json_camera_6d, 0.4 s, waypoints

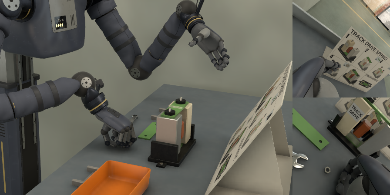R -80 152 1396, -3 95 31, 98 9 -17, 3, tips 18 33 107, 18 57 108, 7 45 63, -10 42 56, -22 42 51. L 190 -136 1438, -22 60 -77, -88 -46 -10, 96, tips 15 12 123, 21 -106 124, 4 -106 125, -13 -107 122, -28 -104 102. Base. Camera 585, 3 -95 -32
{"right": {"position": [-0.080, 0.152, 1.396], "rotation": [0.188, -0.303, 0.934, 0.982, 0.086, -0.169], "gripper": 0.003, "thumb": [0.018, 0.033, 0.107], "index": [0.018, 0.057, 0.108], "middle": [0.007, 0.045, 0.063], "ring": [-0.010, 0.042, 0.056], "little": [-0.022, 0.042, 0.051]}, "left": {"position": [0.190, -0.136, 1.438], "rotation": [0.411, -0.659, -0.630, -0.884, -0.458, -0.097], "gripper": 0.096, "thumb": [0.015, 0.012, 0.123], "index": [0.021, -0.106, 0.124], "middle": [0.004, -0.106, 0.125], "ring": [-0.013, -0.107, 0.122], "little": [-0.028, -0.104, 0.102]}, "base": [0.000, 0.000, 0.000]}

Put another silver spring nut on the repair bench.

{"right": {"position": [-0.079, 0.152, 1.395], "rotation": [0.186, -0.305, 0.934, 0.982, 0.075, -0.171], "gripper": 0.011, "thumb": [0.018, 0.027, 0.107], "index": [0.018, 0.064, 0.108], "middle": [0.007, 0.045, 0.064], "ring": [-0.010, 0.042, 0.056], "little": [-0.021, 0.040, 0.053]}, "left": {"position": [0.191, -0.136, 1.437], "rotation": [0.410, -0.659, -0.630, -0.884, -0.458, -0.097], "gripper": 0.096, "thumb": [0.015, 0.012, 0.123], "index": [0.021, -0.106, 0.124], "middle": [0.004, -0.106, 0.125], "ring": [-0.013, -0.107, 0.122], "little": [-0.028, -0.104, 0.102]}, "base": [0.000, 0.000, 0.000]}
